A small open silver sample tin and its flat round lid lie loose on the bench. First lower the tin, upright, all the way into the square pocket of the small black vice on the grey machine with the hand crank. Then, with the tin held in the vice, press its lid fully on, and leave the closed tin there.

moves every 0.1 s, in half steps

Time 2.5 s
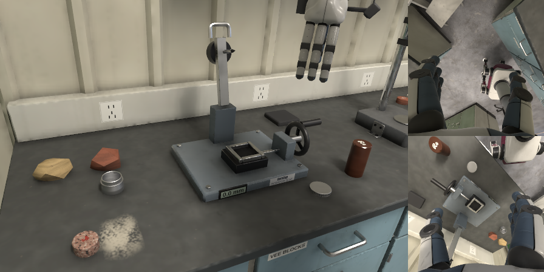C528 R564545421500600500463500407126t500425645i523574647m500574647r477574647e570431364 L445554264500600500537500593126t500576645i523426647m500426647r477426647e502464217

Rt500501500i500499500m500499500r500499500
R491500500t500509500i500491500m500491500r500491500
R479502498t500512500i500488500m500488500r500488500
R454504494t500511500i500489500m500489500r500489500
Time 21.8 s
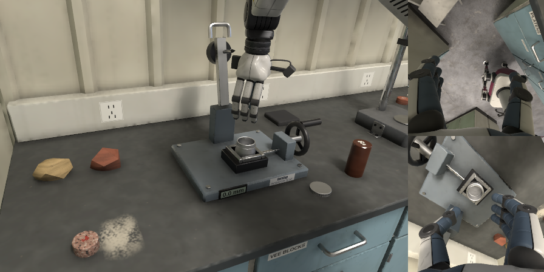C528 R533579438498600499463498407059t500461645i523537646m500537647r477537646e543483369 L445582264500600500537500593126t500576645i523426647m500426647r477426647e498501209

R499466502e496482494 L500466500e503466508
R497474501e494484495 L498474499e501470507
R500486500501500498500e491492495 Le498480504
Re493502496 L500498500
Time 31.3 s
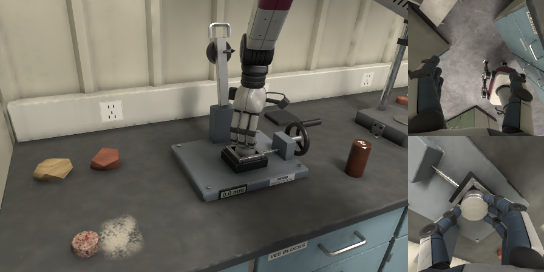C528 R534600437499600498462498407050t500462645i523522647m500530646r477521647e541487381 L445578264501600500537500593126t500576645i523426647m500426647r477426647e498495210

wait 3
Rt500509499i500495498m500495499r500495498
Rt500505499i500497499m500498499r500497499
Rt500499500i500501500m500501500r500501500
Rt500498500i500502500m500502500r500502500
Rt500497500i500503500m500503500r500503500
Rt500497500i500504500m500504500r500504500
Rt500492500i500513500m500508500r500513500
Rt500494500i500516500r500516500
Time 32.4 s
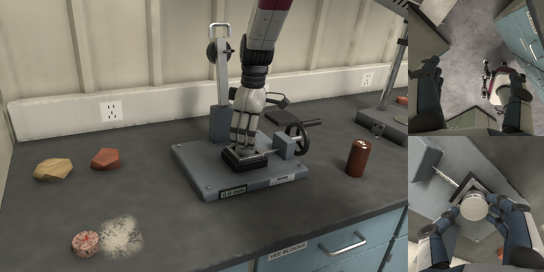C528 R534600437499600498462498407062t500456645i523530647m500536646r477530647e541487381 L445578264501600500537500593126t500576645i523426647m500426647r477426647e498495210

Rt500498500i500513500
Rt500503500
hold
R500496500
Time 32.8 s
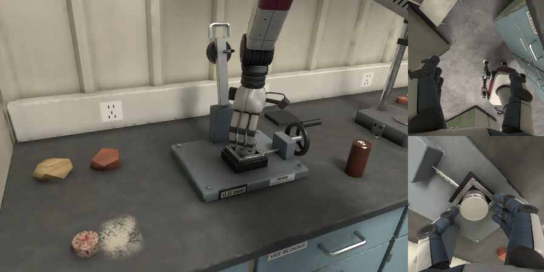C528 R534600437499600498462498407065t500457645i523539647m500539646r477540646e541487381 L445578264501600500537500593126t500576645i523426647m500426647r477426647e498495210

R501488503503500499500
R501482503
R501482503503500499500
R499488502
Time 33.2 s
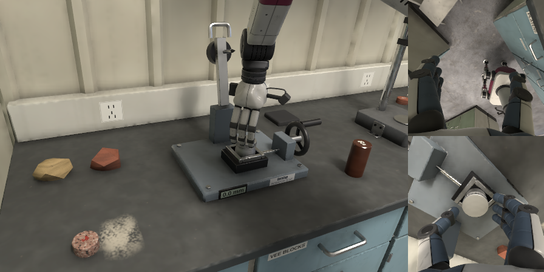C528 R534597438499600500462500407064t500458645i523540647m500540646r477540646e541485380 L445578264501600500537500593126t500576645i523426647m500426647r477426647e498495210

hold
hold
R502500501t500501500i500499500m500499500r500499500
Rt500509500i500491500m500491500r500491500
Rt500512500i500488500m500488500r500488500
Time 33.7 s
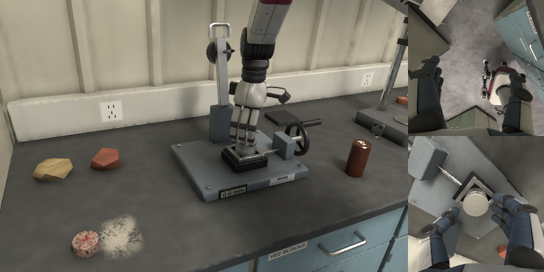C528 R534596438500600500462500407057t500461645i523536647m500536646r477536647e541485379 L445578264501600500537500593126t500576645i523426647m500426647r477426647e498495210

Rt500512500i500488500m500488500r500488500
Rt500512500i500488500m500488500r500488500
Rt500512500i500489500m500489500r500489500
Rt500510500i500495500m500495500r500495500
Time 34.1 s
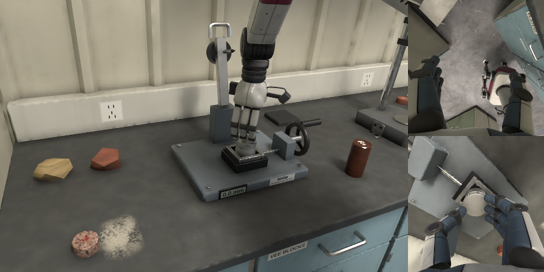C528 R534596438500600500462500407030t500474645i523522647m500522647r477522647e541485379 L445578264501600500537500593126t500576645i523426647m500426647r477426647e498495210

Rt500505500i500495500m500495500r500495500
Rt500501500i500499500m500499500r500499500
R500504500t500504498i500496499m500497499r500497499
R500510500t500501500i500499500m500499500r500499500
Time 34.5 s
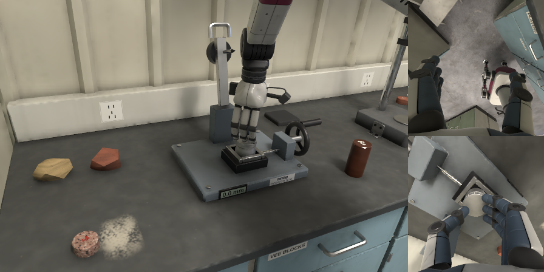C528 R534597438500600500462500407023t500479644i523519646m500519646r477520646e541485379 L445578264501600500537500593126t500576645i523426647m500426647r477426647e498495210

R500514500t500504499i500498500m500498500r500498500
R500514500t500506498i500497499m500497499r500497499
R500518500t500509498i500496499m500496499r500496499
R500524500
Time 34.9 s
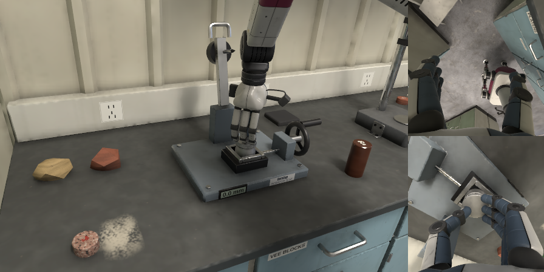C528 R534598438499600500462500407017t500483643i523518645m500518645r477518646e541486380 L445578263501600500537500593126t500576645i523426647m500426647r477426647e498495210

R499526502
R501530503i500497500m500497500r500497500
R501534503t500501500i500498500m500498500
Rt500500501r500498500
R501536503t500499501i500499501m500499501r500499501
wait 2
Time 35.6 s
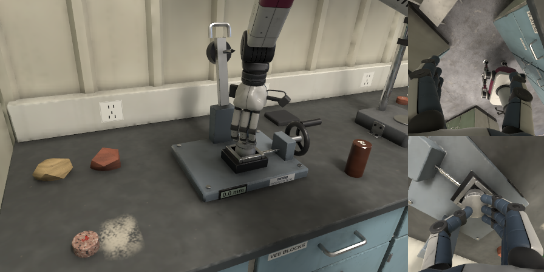C528 R534598438499600500462500407015t500484643i523517645m500517645r477518645e541487380 L446578263501600500537500593126t500576645i523426647m500426647r477426647e498495210

R498496504t500499501
R500484504t500493502i500505502m500505502r500505502
R501456503t500483502i500515501m500515501r500515501
R502426496t500478501i500520500m500520500r500520500
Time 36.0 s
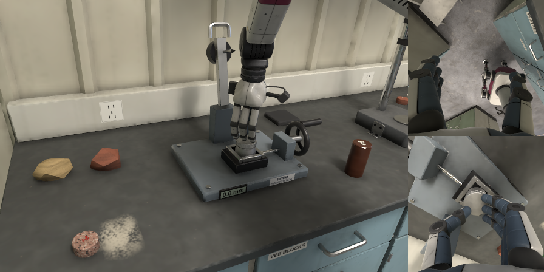C528 R534595438500600500462499407024t500479644i523521647m500521647r477522647e542484378 L445578264501600500537500593126t500576645i523426647m500426647r477426647e498495210

R499412497t500481501i500517500
R497418501m500510500
R499432502
R500446500
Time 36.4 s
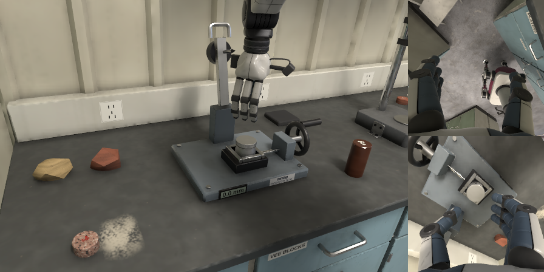C528 R533578438499600500462500407058t500462645i523537647m500537647r477537646e545477372 L445577264501600500537500593126t500576645i523426647m500426647r477426647e499495210

R500470500
hold
hold
hold
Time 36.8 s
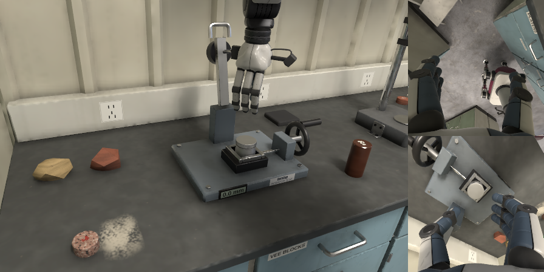C528 R533574438500600500462500407059t500461645i523538647m500538647r477538646e546475370 L445578264501600500537500593126t500576645i523426647m500426647r477426647e499495210

hold
hold
hold
hold
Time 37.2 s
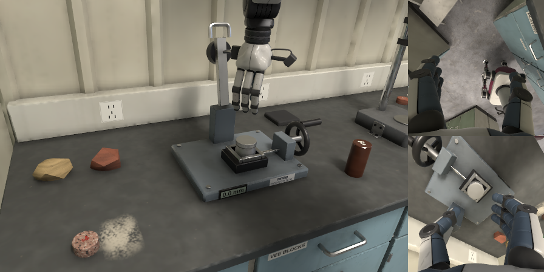C528 R533574438500600500462500407059t500461645i523538647m500538647r477538646e545475370 L445577264501600500537500593126t500576645i523426647m500426647r477426647e499495210

hold
hold
R500500500
hold
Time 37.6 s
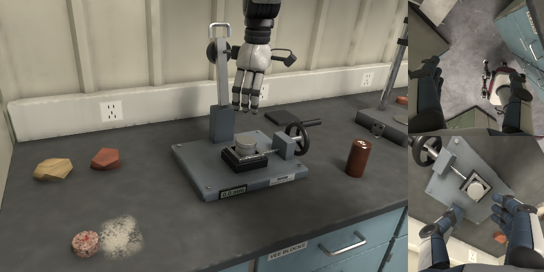C528 R533574438500600500462500407059t500461645i523538647m500538647r477538646e545475370 L445577264501600500537500593126t500576645i523426647m500426647r477426647e499495210

done
